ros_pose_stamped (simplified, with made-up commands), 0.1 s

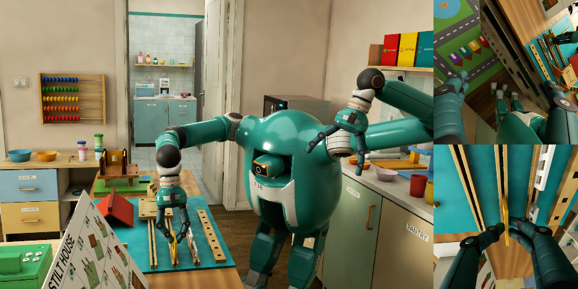R 641 -30 74, 13 22 -97, -76 65 5, 2, tips 0 -9 147, 12 10 147, -12 10 148. L 366 318 317, 30 -23 -92, 16 -94 29, 126, tips 0 75 145, 12 -73 147, -12 -73 147. Base. Camera 1407 689 578, -78 -59 -21, -61 80 3
right_pose: {position: {x: 0.6407, y: -0.0305, z: 0.0736}, orientation: {x: -0.410, y: 0.903, z: 0.075, w: 0.103}}
right_gripper: {position: 0.0020}
right_thumb: {thumb_x: 0.0000, thumb_y: -0.0088, thumb_z: 0.1467}
right_index: {index_x: 0.0115, index_y: 0.0102, index_z: 0.1475}
right_middle: {middle_x: -0.0115, middle_y: 0.0103, middle_z: 0.1477}
left_pose: {position: {x: 0.3658, y: 0.3180, z: 0.3166}, orientation: {x: 0.975, y: 0.104, z: 0.142, w: 0.135}}
left_gripper: {position: 0.1261}
left_thumb: {thumb_x: 0.0000, thumb_y: 0.0750, thumb_z: 0.1450}
left_index: {index_x: 0.0115, index_y: -0.0728, index_z: 0.1469}
left_middle: {middle_x: -0.0115, middle_y: -0.0733, middle_z: 0.1467}
base: {forward: 0.0000, left: 0.0000, turn_left: 0.000}

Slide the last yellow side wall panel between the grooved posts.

right_pose: {position: {x: 0.6408, y: -0.0304, z: 0.0732}, orientation: {x: -0.410, y: 0.903, z: 0.075, w: 0.103}}
right_gripper: {position: 0.0000}
right_thumb: {thumb_x: 0.0000, thumb_y: 0.0082, thumb_z: 0.1367}
right_index: {index_x: 0.0115, index_y: -0.0018, index_z: 0.1415}
right_middle: {middle_x: -0.0115, middle_y: -0.0027, middle_z: 0.1407}
left_pose: {position: {x: 0.3660, y: 0.3183, z: 0.3164}, orientation: {x: 0.975, y: 0.104, z: 0.142, w: 0.135}}
left_thumb: {thumb_x: 0.0000, thumb_y: 0.0749, thumb_z: 0.1451}
left_index: {index_x: 0.0115, index_y: -0.0738, index_z: 0.1469}
left_middle: {middle_x: -0.0115, middle_y: -0.0742, middle_z: 0.1468}
base: {forward: -0.0001, left: -0.0001, turn_left: 0.000}
